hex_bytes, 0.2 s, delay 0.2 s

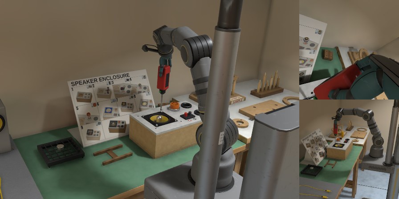R 88 413 1315, 0 100 0, 36 0 93, 35, tips 24 13 104, 18 62 106, 4 59 105. Base. Camera 729, 2 38 92, 100 -5 0

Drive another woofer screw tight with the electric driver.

800800800800800800C017E97FF7FA800800800800800800800800800
